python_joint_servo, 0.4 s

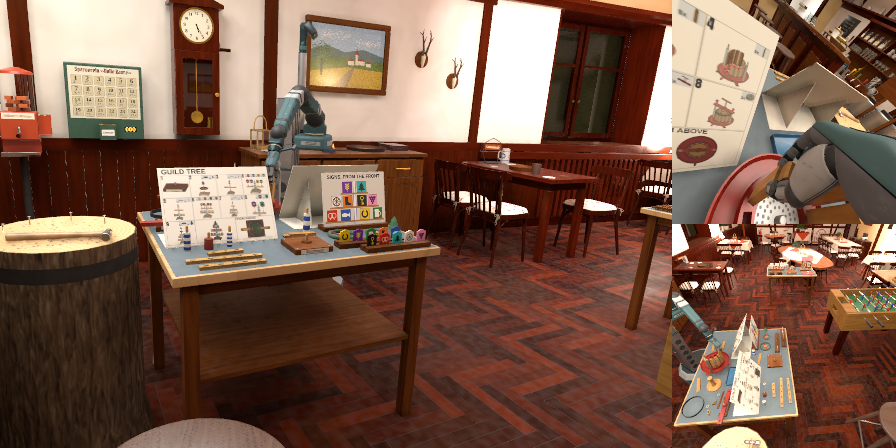R joints 96 63 64 19 5, -2 -727 933, 5 4 -100, -17 -98 -5, 11, tips 15 29 124, 15 65 125, 6 45 62. Torso joints 724. Base. Camera 534 -2891 1311, -11 96 -25, 99 12 5
arm.servo_j([1.680, 1.096, 1.118, 0.332, 0.080])
arm.gripper.move(0.011)
arm.move_thumb(0.015, 0.029, 0.124)
arm.move_index(0.015, 0.065, 0.125)
arm.move_middle(0.006, 0.045, 0.062)
torso.move(0.724)
base.move(0.000, 0.000, 0.000)

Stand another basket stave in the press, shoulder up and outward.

arm.servo_j([1.682, 1.092, 1.130, 0.321, 0.078])
arm.gripper.move(0.000)
arm.move_thumb(0.015, 0.038, 0.122)
arm.move_index(0.016, 0.056, 0.123)
base.move(0.000, 0.000, -0.001)
